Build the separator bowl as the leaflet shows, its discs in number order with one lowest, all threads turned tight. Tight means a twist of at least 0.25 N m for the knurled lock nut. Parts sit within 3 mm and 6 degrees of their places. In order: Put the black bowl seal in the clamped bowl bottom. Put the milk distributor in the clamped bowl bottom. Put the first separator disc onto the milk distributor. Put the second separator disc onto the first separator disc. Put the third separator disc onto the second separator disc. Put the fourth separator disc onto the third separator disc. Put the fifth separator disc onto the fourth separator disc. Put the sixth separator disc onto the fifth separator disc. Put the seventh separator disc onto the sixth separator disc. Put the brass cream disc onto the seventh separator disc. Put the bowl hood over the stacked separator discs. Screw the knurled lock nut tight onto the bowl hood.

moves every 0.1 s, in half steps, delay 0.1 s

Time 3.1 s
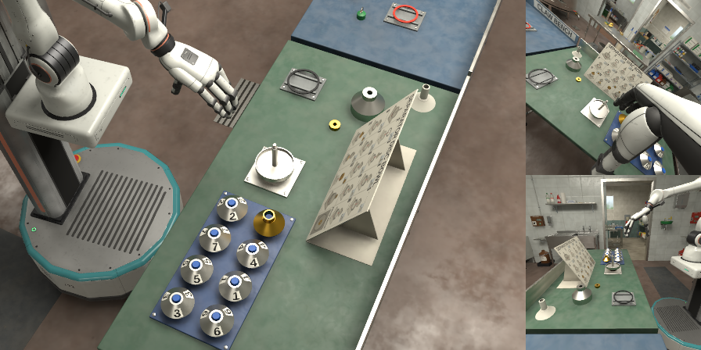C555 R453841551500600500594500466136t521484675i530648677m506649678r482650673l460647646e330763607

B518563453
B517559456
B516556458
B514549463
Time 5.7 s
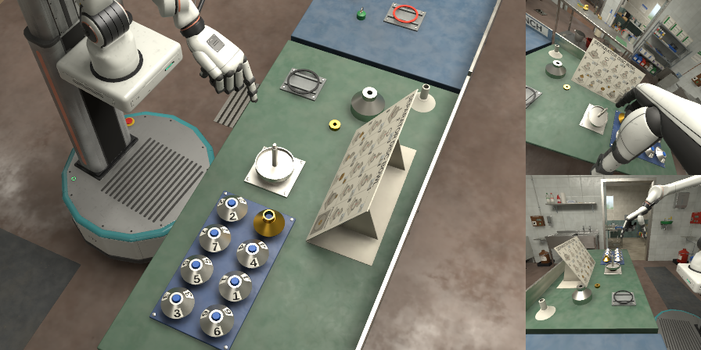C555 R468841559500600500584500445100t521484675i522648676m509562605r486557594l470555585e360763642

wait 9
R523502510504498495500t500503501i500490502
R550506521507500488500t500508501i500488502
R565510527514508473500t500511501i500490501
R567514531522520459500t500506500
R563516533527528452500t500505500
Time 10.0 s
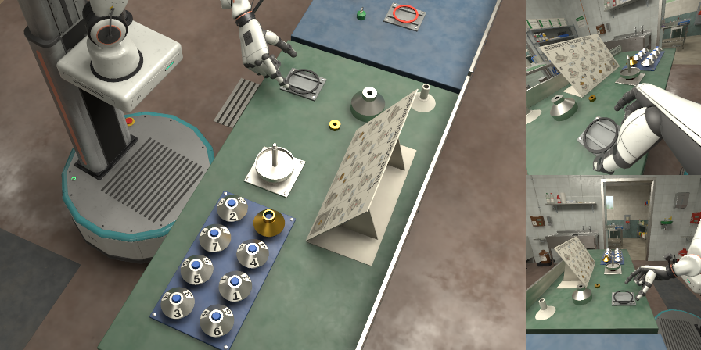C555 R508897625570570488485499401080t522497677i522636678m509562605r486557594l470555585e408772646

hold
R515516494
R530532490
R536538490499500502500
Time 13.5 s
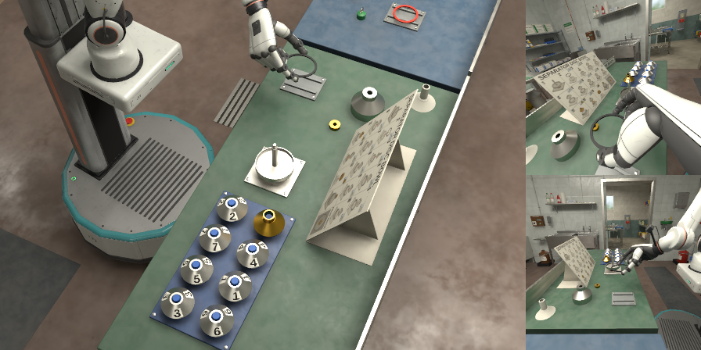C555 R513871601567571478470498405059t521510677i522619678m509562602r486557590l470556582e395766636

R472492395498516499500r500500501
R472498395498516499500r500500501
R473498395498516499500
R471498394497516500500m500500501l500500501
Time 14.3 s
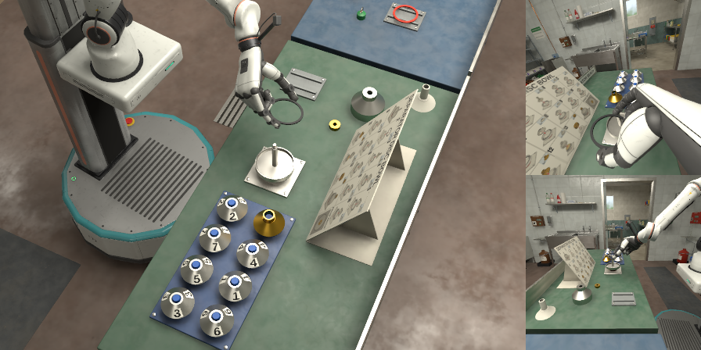C555 R502870554561571464451498413059t521510677i522619678m509562603r486557591l470556583e395766627

R475512408
R479526426500504500500i500498500
R486556456i500499500
R493578482t500502500i500495500m500500499l500500499
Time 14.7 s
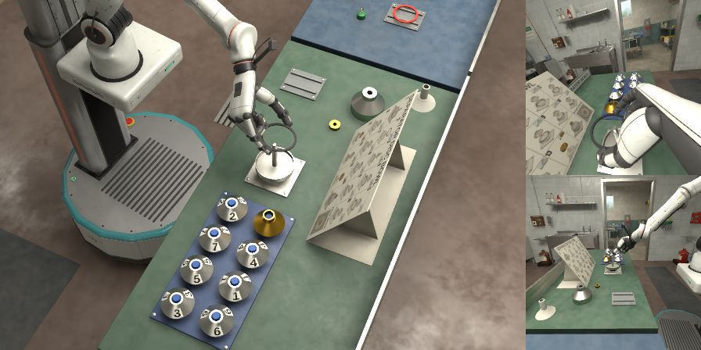C555 R498876538560571463449499414060t521510677i522620678m509562603r486557592l470556583e399768621

R497578498m500500498r500500499
R499558502i500497500
R498530503t500502500l501500499
Rt500502500
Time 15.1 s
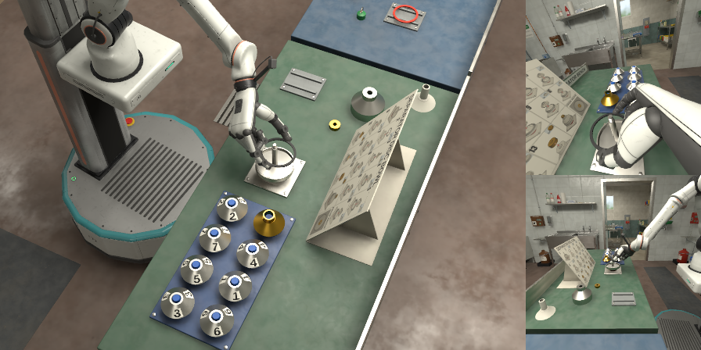C555 R498889538560571462448498415061t521509677i521620678m509562602r486557591l470556582e407772618

Rm500500501l501500500
Ri500496500
R497502500t500505500i500495500m500500499
R491516498r500501499l500500499
R485532496m500500498
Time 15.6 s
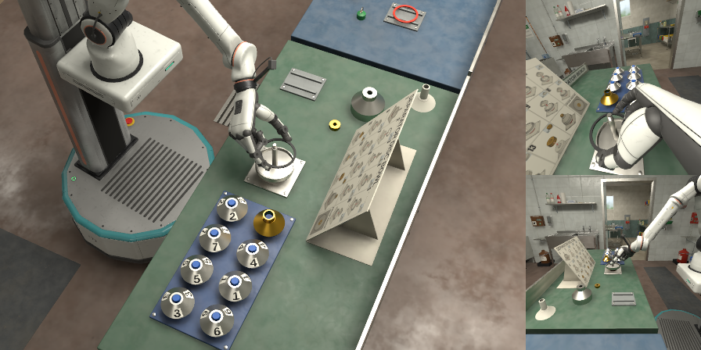C555 R497890538560571462448498415063t521507676i521621678m509562602r486557591l470556582e408772617

R485532496r500501498
R488522499
R493512499
hold
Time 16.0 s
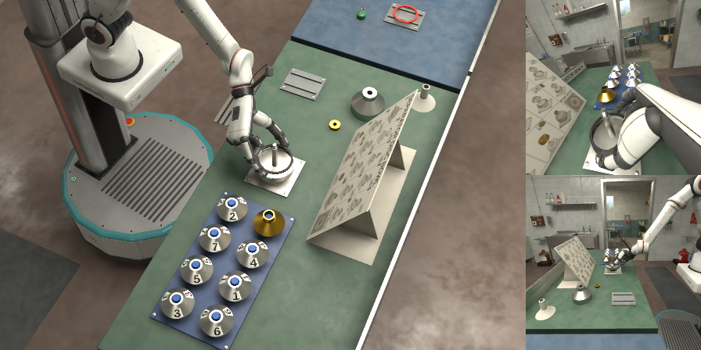C555 R495896537560571462448498415065t521506676i521623678m509562600r486558589l470556581e411774616

hold
hold
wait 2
R497496500
hold
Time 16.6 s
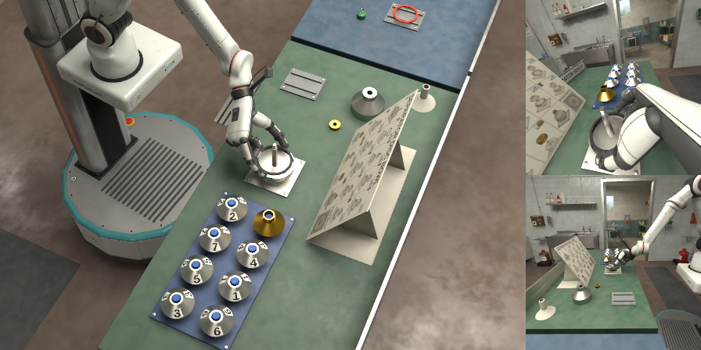C555 R495896537560571462448498415067t521505676i521624678m509562600r486558589l470556581e411774616

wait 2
Rt500504500i500496500
Rt500501500i500499500
Rt500499500i500501500
Rt500498500i500501500
Rt500498500i500502500
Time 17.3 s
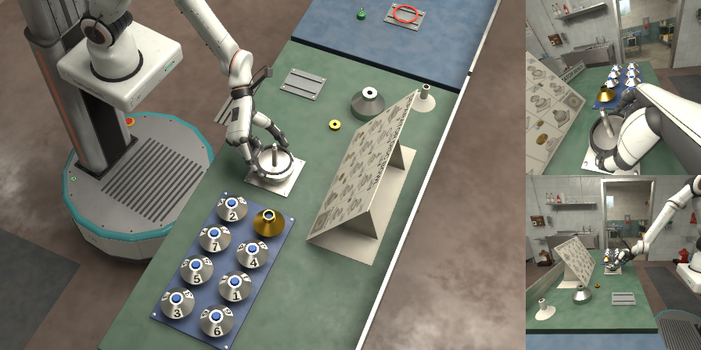C555 R495896537560571462448498415070t520503676i521626678m509562600r486558589l470556581e411774616

Rt500497500i500503500
Ri500505500m500500502r500499502l500500501
Rt501500500m500500504r500500503l500500502
Ri501502500l500500503
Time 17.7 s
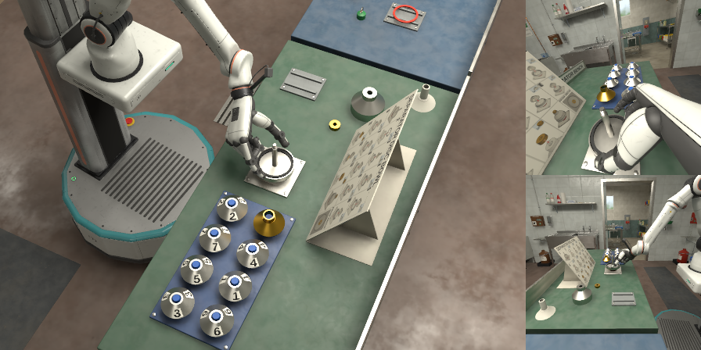C555 R495896537560571462448498415075t521500676i521631678m509562602r486558590l469556582e411774616

Rm500500503r500500503
hold
Rt500501501l501500501
hold
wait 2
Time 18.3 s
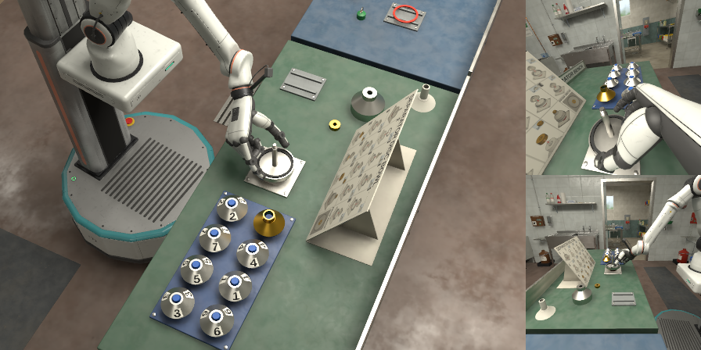C555 R495896537560571462448498415073t521502677i522631678m509562605r486558593l470556585e411774616

R499496502t500505500i500493500
R498492503t500511500i500488500
Ri500487500
Rt500510500i500488500
Rt500509500i500494500
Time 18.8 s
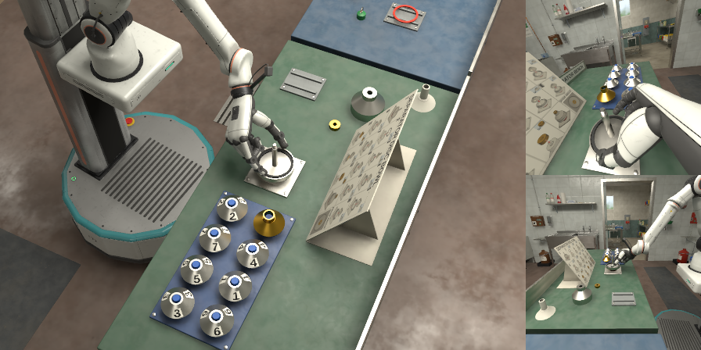C555 R495895538560571462448498414057t521512677i522618678m509562605r486558593l470556585e410774616

Rt500499500i500499500
Rt500508499i500489499m500500498r499500499l500500498
Rt500500499i500498500m500500501r499500500l500499500
Rt500504500m500500501l500500501
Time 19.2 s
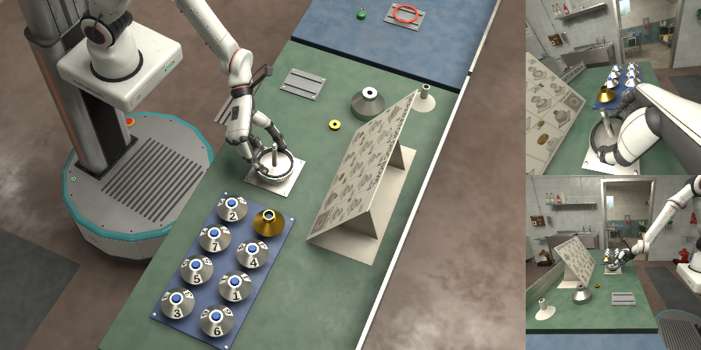C555 R495895538560571462448498415045t521519677i522609677m509562604r486558593l470556584e410774616

Rl500500501
Rr500500501
hold
R500504500
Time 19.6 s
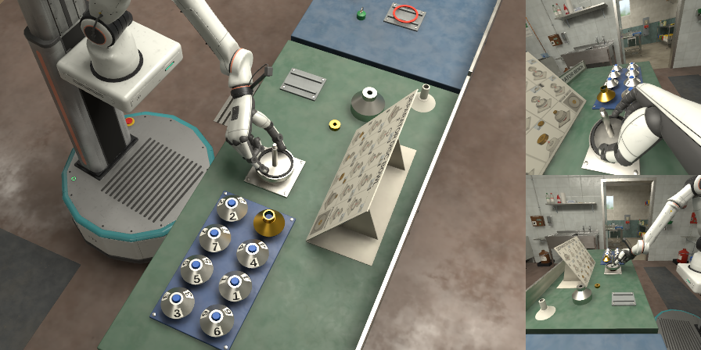C555 R495895538560571462448498415045t521520677i522612678m509562606r486557594l469555585e410774616

R497510500
R497516500
R497520500i499501500
R497524500
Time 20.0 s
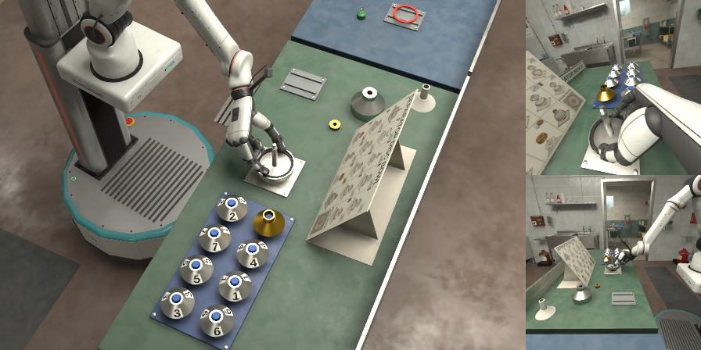C555 R495897538560570462448498414045t523521677i522612678m509562606r486557594l469555585e412775616

R497528500
R498530499502502501500t497500500
R500534500t495499500
R501538498i497502501
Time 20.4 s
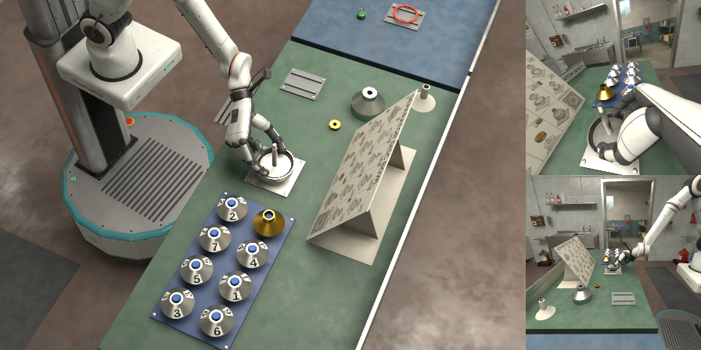C555 R495898538561569461448497414044t526522677i523612678m509562606r486557594l469555585e413775615

R500540497t492498500
Rt491498500i496502500
R501538498t489498500i495502500
R501526498i495503500
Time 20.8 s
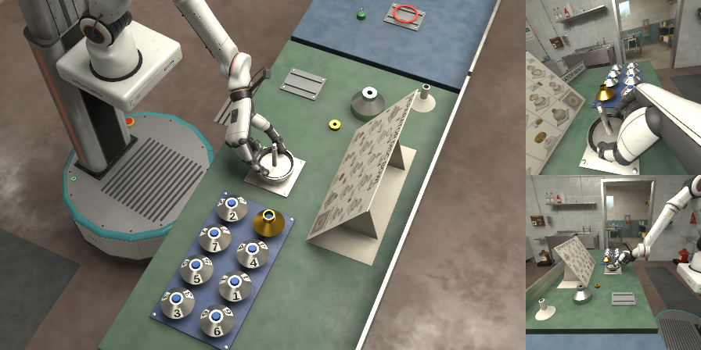C555 R495898538561569461448497414044t527522677i523611678m509562606r486557594l469555585e413776615

R501510498t487498500i494503500
R500494497
R498480499t488497499
R494470501
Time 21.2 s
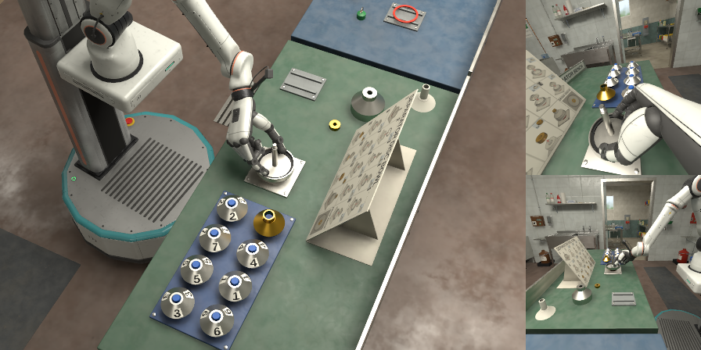C555 R495896537560570462448498415046t516521677i518614678m509562606r486557594l469555585e411774616

R497466500t496498499i501499499
R497478500t506500500i502498499
Rt508501501i502498500
Rt508501501
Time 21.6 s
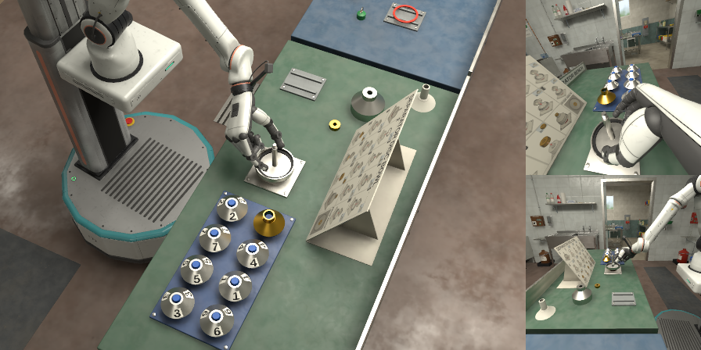C555 R495892538559571462448498415047t518519676i520613678m509562606r486557594l469555585e408772617

Ri501500500
R497494500t502503500i501497500
R492472504t500508500i500492500
R485444509t500512500i500488500
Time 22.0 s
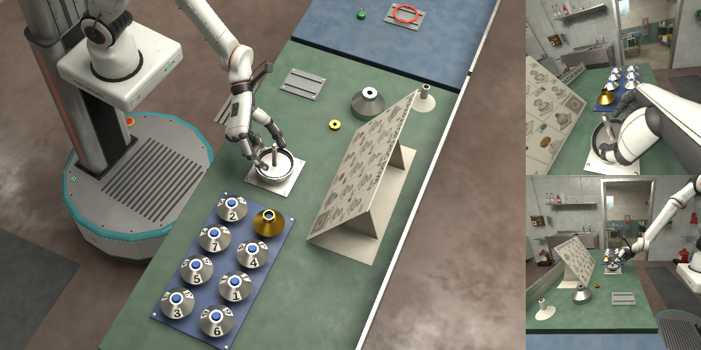C555 R494890538560571462448498415041t522523677i521609678m509562606r486557594l469555585e406771618

R481418515498498499500t500504500i500497500
R486410522498494499500t501516497i502485497m500500497r500500497l501500498
R515420529500490500500t500502500i500496500m499500500r500499500l501500500
R548438540500488500500t500502500i500498500m500500501r500500501
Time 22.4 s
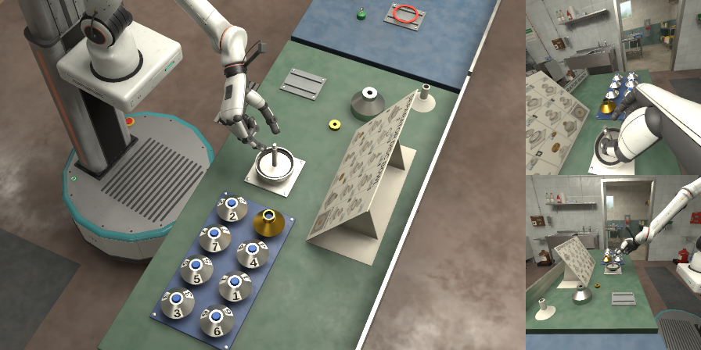C555 R493872543561570464451498413021t522537675i522596677m509562604r486557592l470555584e392766624

R573460546500484497500t501513497i501487497m500500498r500500498l500500498
R584476548498480496500t499499500i499501500m500500501r500501500l500500501
R590488547498478496500t500506499i500494499m500500499r500500499l500500499
R593492547499476494500t499491502i499509502m500500502r500500502l501500501
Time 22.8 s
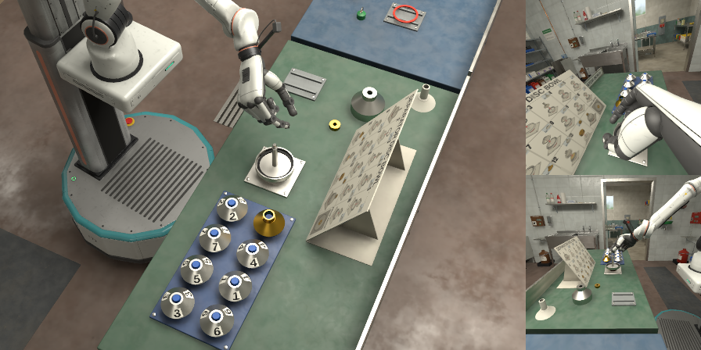C555 R512866553567569472463498407018t522539675i522594677m509562604r486557593l470555584e396767626

R591494545499476494500
R591494545499476494500
R593494547499476494500
R591494545501476496500
